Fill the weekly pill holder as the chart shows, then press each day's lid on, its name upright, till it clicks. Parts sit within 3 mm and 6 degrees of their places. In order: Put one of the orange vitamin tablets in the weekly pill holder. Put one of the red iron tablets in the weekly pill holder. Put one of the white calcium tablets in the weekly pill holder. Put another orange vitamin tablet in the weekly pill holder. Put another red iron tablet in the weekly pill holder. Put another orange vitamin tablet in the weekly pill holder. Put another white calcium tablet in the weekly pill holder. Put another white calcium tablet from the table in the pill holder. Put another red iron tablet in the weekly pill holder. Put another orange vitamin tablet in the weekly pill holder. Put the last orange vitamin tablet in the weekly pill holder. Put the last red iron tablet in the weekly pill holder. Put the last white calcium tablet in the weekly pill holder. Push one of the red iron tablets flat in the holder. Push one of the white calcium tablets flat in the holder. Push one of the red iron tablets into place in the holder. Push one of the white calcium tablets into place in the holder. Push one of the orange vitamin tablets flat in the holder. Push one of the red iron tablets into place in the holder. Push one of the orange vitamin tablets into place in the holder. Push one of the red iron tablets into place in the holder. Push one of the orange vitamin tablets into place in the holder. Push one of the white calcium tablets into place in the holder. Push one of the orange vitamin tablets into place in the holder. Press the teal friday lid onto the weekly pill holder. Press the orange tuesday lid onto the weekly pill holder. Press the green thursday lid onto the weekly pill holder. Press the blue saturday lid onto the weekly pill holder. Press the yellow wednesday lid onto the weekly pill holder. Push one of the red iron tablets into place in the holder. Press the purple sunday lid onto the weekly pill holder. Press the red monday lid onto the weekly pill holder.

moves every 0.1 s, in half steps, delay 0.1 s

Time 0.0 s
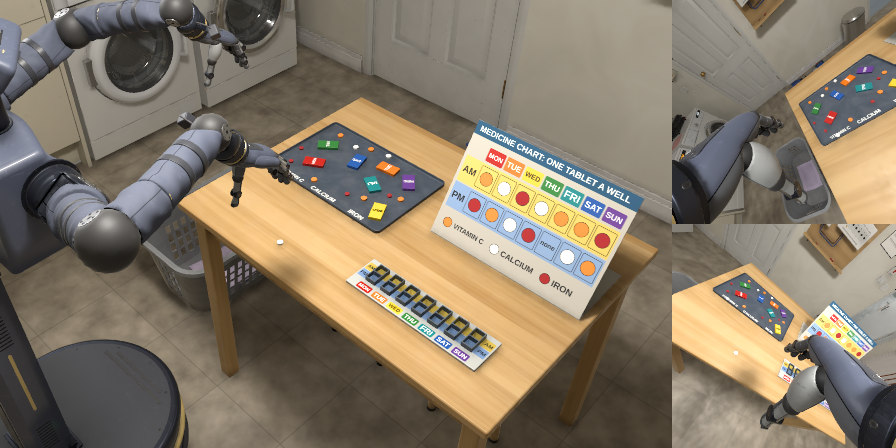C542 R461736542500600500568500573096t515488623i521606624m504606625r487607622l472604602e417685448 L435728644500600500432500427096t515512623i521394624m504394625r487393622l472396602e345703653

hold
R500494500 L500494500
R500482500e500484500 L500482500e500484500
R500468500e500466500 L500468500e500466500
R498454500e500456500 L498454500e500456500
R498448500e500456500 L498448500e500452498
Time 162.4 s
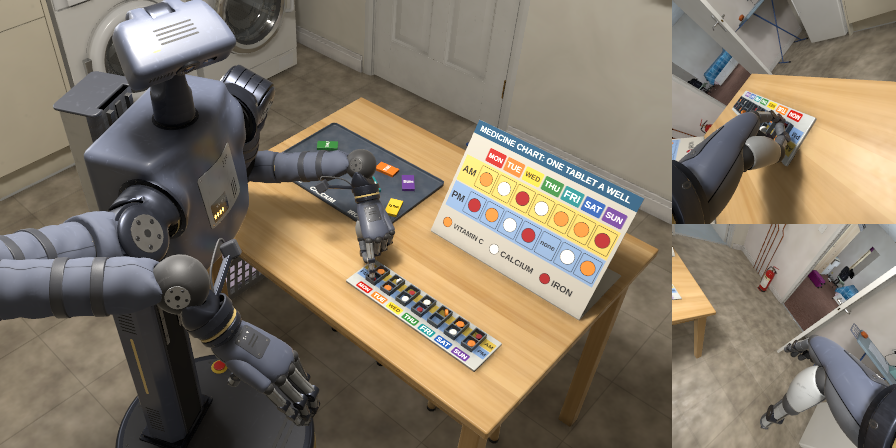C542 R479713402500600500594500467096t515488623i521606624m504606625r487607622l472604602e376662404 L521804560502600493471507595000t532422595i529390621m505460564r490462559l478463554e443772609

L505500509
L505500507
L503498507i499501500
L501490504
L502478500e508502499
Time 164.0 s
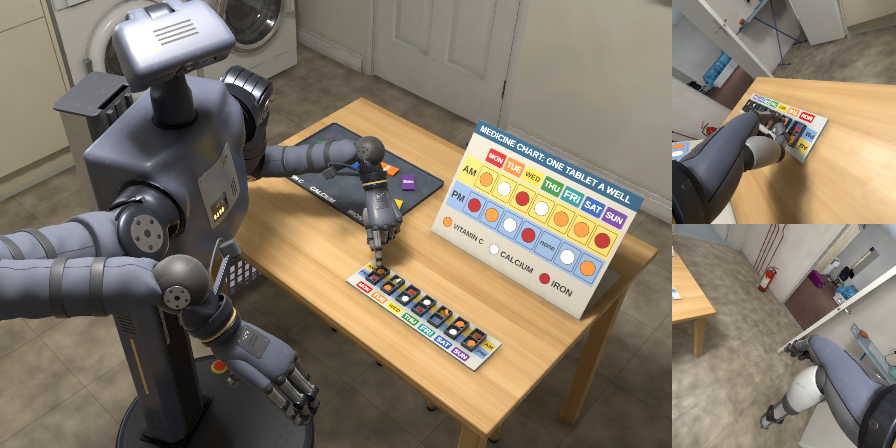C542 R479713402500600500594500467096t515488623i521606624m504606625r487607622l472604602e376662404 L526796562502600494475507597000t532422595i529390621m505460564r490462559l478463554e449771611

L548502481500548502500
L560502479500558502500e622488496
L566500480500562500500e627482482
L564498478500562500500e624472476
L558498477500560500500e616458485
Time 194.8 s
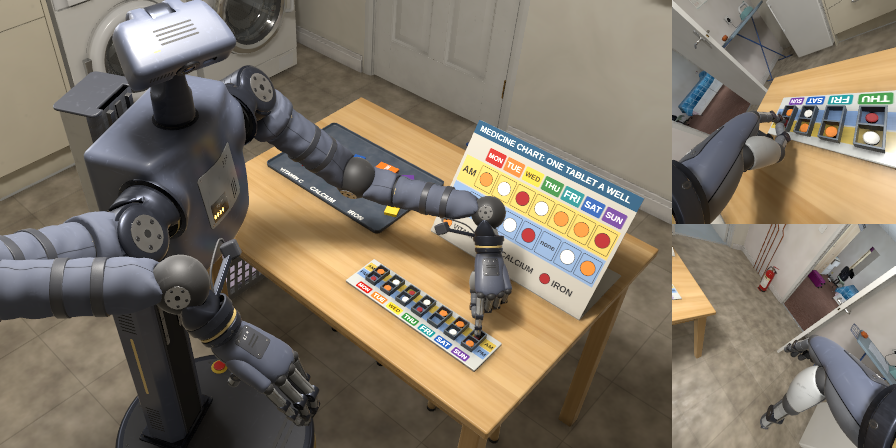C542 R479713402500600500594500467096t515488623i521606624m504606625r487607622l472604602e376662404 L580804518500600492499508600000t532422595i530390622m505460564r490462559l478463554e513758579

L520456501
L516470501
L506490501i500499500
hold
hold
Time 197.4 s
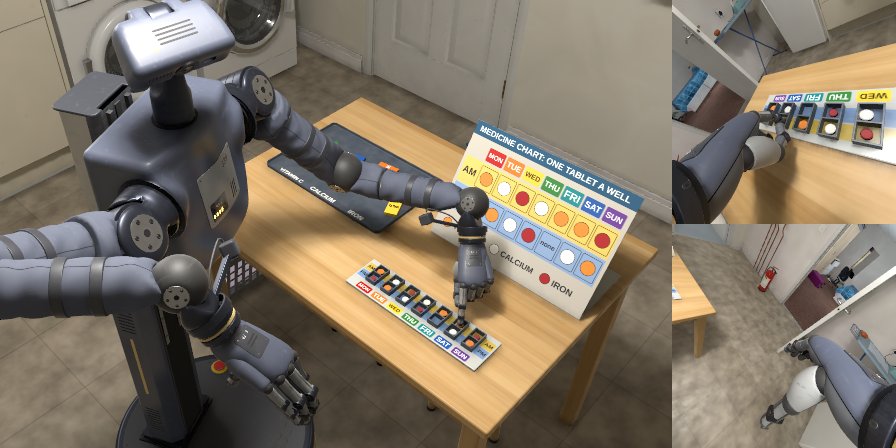C542 R479713402500600500594500467096t515488623i521606624m504606625r487607622l472604602e376662404 L573805527500600497498503600000t532422595i529389621m505460564r490462559l478463554e506762588

L498502498
L498500498
L498496498
L500490500i500501501
L500480500
L502472500i499500500
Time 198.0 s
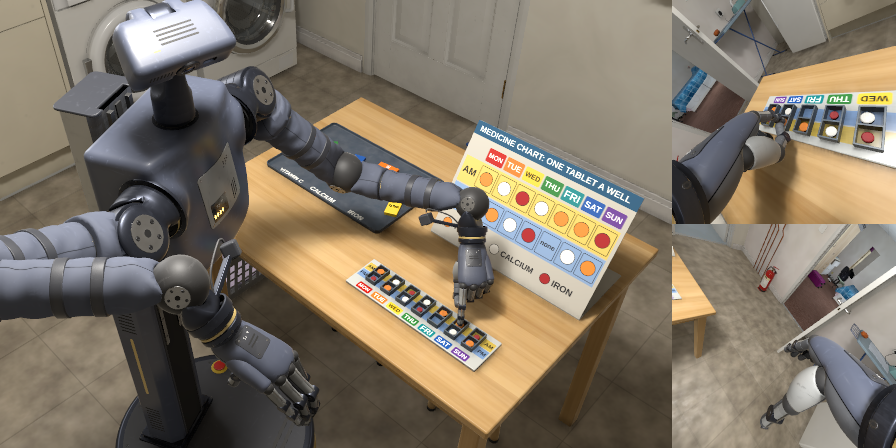C542 R479713402500600500594500467096t515488623i521606624m504606625r487607622l472604602e376662404 L572804526500600498499502600000t532422595i529390621m505460564r490462559l478463554e507762588

L512462500i500499500
L520456501
L516470501
hold
hold
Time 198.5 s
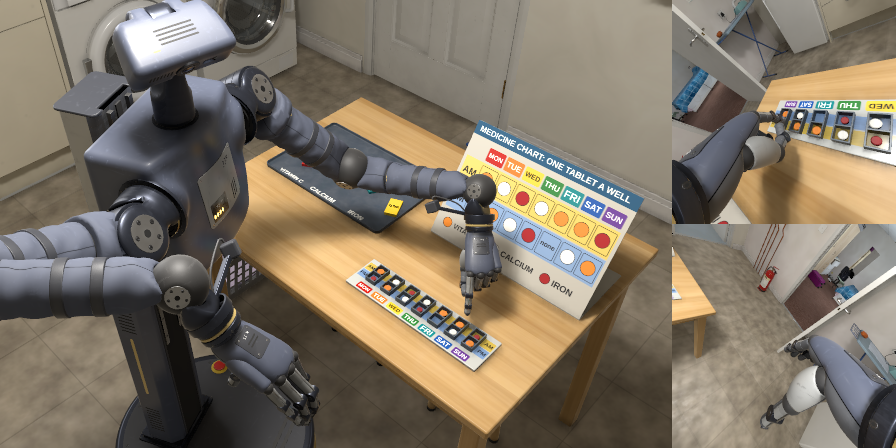C542 R479713402500600500594500467096t515488623i521606624m504606625r487607622l472604602e376662404 L575795526500600498498502600000t532422595i529390622m505460564r490462559l478463554e510759588

hold
hold
L491500507496500499500e487510504
L477500515494500499500
L455504529494500499500
L437506540492500501500
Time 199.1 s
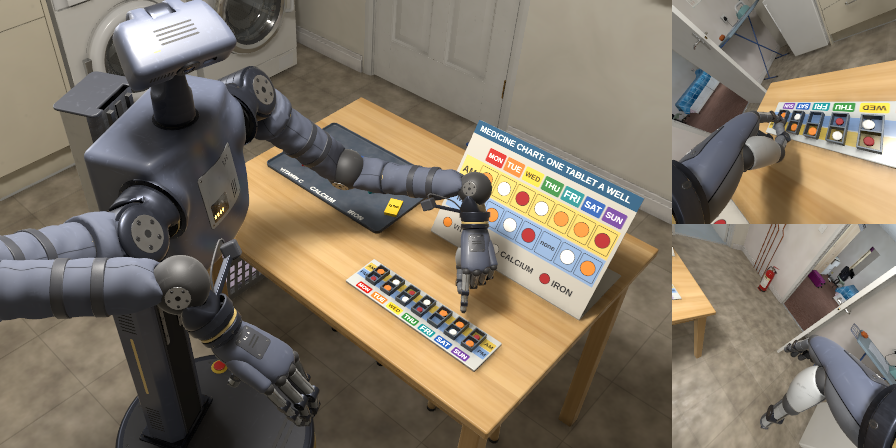C542 R479713402500600500594500467096t515488623i521606624m504606625r487607622l472604602e376662404 L572795528500600495499505600000t532422595i529390622m505460564r490462559l478463554e507760589

L423508548492500501500
L417508551494500501500
L417510551496500501500
L424510546
L442508535
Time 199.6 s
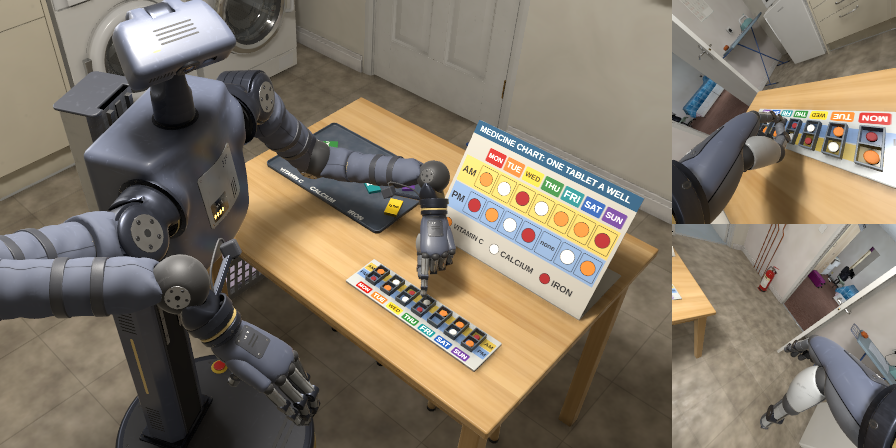C542 R479713402500600500594500467096t515488623i521606624m504606625r487607622l472604602e376662404 L553797540500599490498510599000t532422595i529390622m505460564r490462559l478463554e489766607

L462506522
L482504511
hold
hold
hold
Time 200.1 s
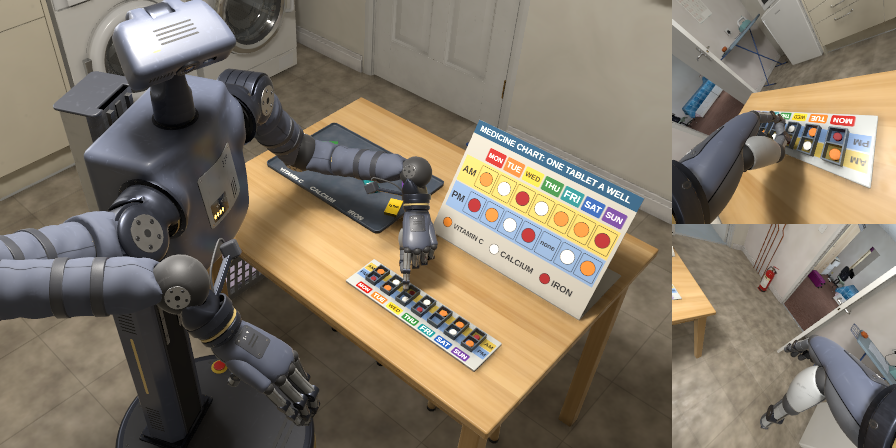C542 R479713402500600500594500467096t515488623i521606624m504606625r487607622l472604602e376662404 L544799545500599490498510599000t532422595i529390622m505460564r490462559l478463554e480766613

hold
L500514500
L500528500
L500532500e489510490
L500526500e491510490
L500522500
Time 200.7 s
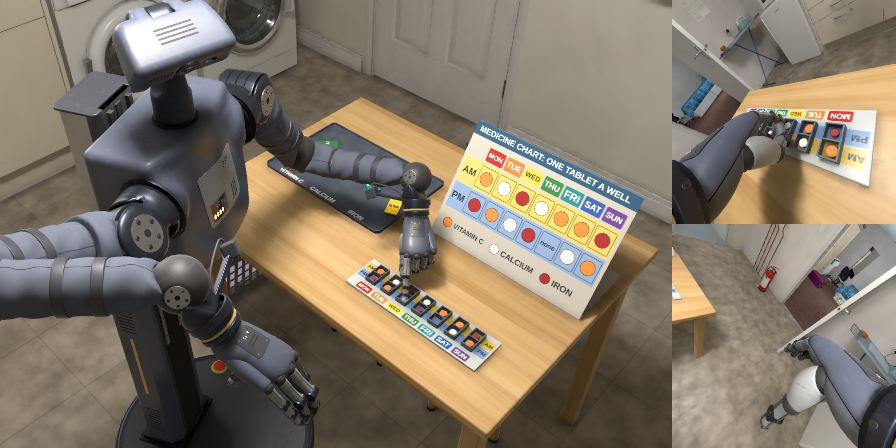C542 R479713402500600500594500467096t515488623i521606624m504606625r487607622l472604602e376662404 L544803545500599490498510599000t532422595i529390622m505460564r490462559l478463554e479767612

L500518500
L498512502
L495506503i500501500
L495506503
L495504503
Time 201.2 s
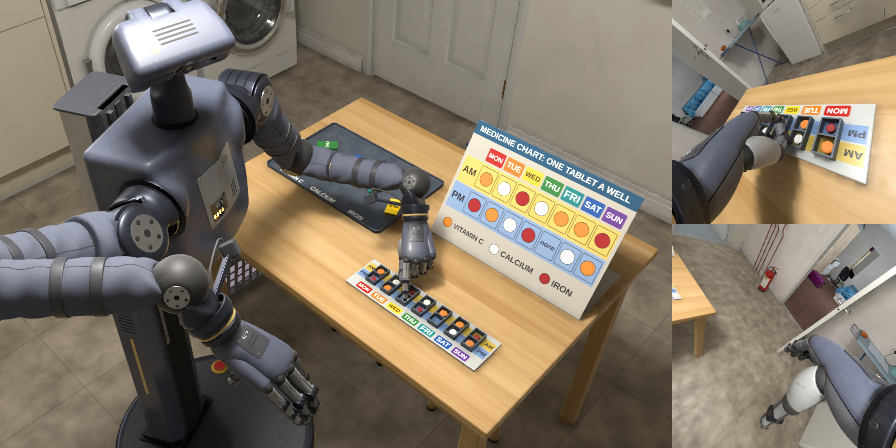C542 R479713402500600500594500467096t515488623i521606624m504606625r487607622l472604602e376662404 L543807545500599489498511599000t532422595i529388621m505460564r490462559l478463554e478768611

L495500503
L496498501i501504501
L498494502
L500490502i500504501
L500482500
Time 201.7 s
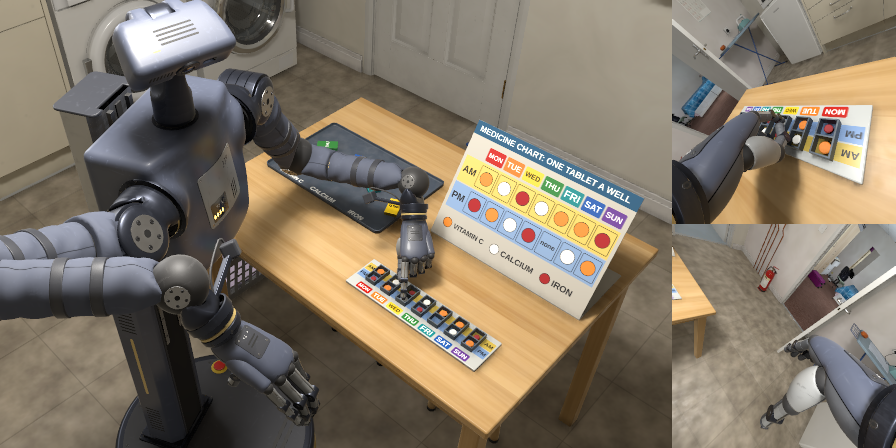C542 R479713402500600500594500467096t515488623i521606624m504606625r487607622l472604602e376662404 L543806546500599489498511599000t532422595i529390621m505460564r490462559l478463554e477767612

L502472498i500499500
L512462500
L520456501
L516470501
hold
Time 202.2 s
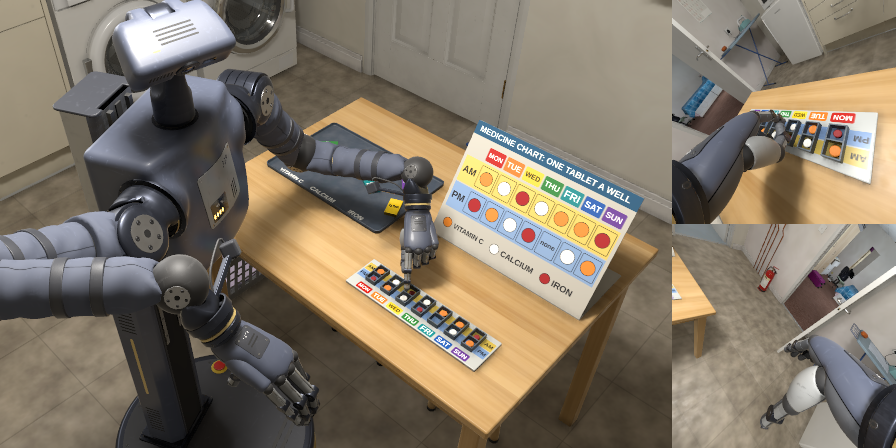C542 R479713402500600500594500467096t515488623i521606624m504606625r487607622l472604602e376662404 L545798546500599490498510599000t532422595i529390621m505460564r490462559l478463554e481765613

hold
hold
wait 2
L480502513502500498500
L459504528504500499500
L445504538504500501500
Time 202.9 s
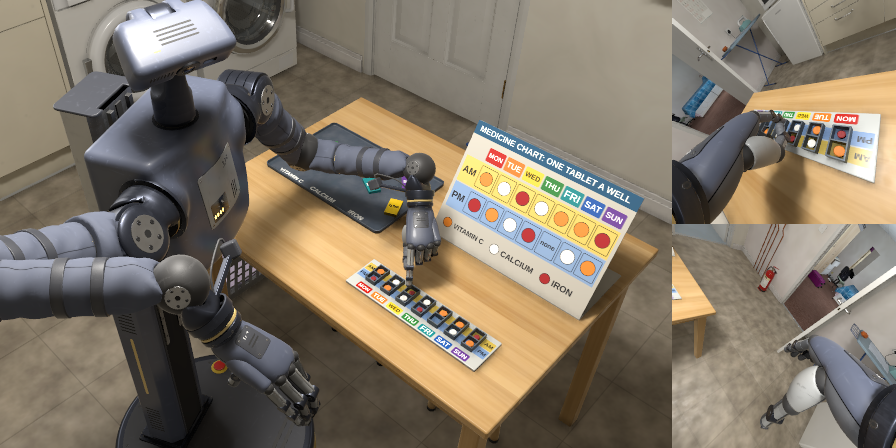C542 R479713402500600500594500467096t515488623i521606624m504606625r487607622l472604602e376662404 L545797546500599490498510599000t532422595i529390621m505460564r490462559l478463554e480765614

L444504535504500501500e446492532
L464504522504500501500
L489502508504500501500
hold
hold
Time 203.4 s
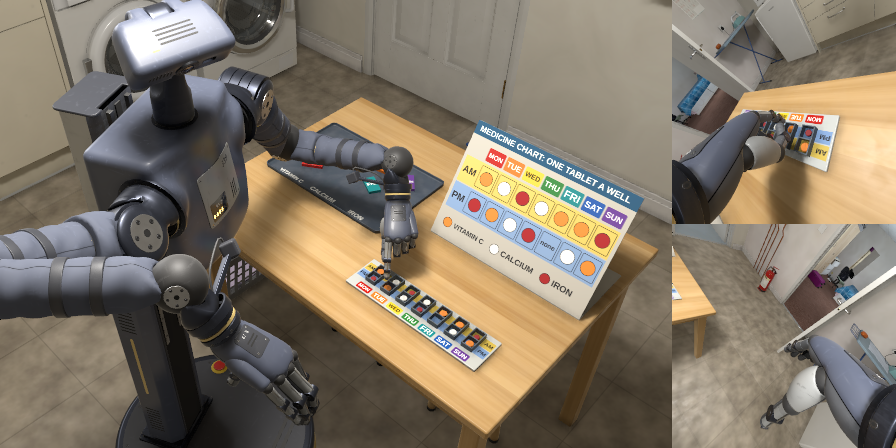C542 R479713402500600500594500467096t515488623i521606624m504606625r487607622l472604602e376662404 L534798554500600494498506600000t532422595i529390621m505460564r490462559l478463554e470763621

hold
hold
L500514500
L502528498
L500532498
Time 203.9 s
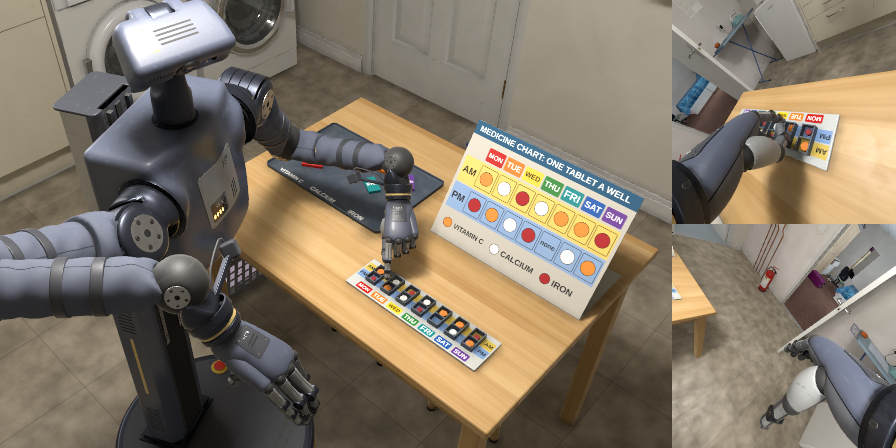C542 R479713402500600500594500467096t515488623i521606624m504606625r487607622l472604602e376662404 L534799554500600494498506600000t532422595i529390621m505460564r490462559l478463554e470763621

L500528500
L500524502
L500518502
L500510500
L502506498
